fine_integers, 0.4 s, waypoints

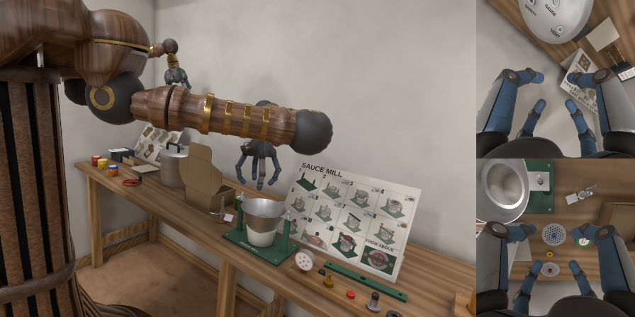R 631 -141 954, -1 0 -100, 52 85 -1, 101, tips 0 -64 179, 54 0 179, 0 56 179, -55 0 179. L 607 546 1228, 29 17 -94, -93 -18 -32, 69, tips 0 45 179, 45 0 179, 0 -44 179, -44 0 178. Base. Camera -71 -902 1304, 60 76 -25, 80 -60 8
63148,-14115,95428,-8530,-30115,118,10072,0,-6405,17873,5397,4,17896,30,5627,17916,-5535,-8,17891,60740,54641,122848,-21820,17758,-1736,6944,0,4455,17882,4460,0,17855,-12,-4449,17865,-4410,-28,17848,0,0,0

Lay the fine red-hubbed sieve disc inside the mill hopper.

72965,-10136,90617,-8430,-30267,-47,6404,0,-4468,17877,3502,4,17905,30,3558,17921,-3631,-8,17896,60748,54611,122861,-21814,17762,-1737,6931,0,4448,17925,4478,0,17827,-12,-4470,17839,-4444,-28,17858,-6,-20,-2
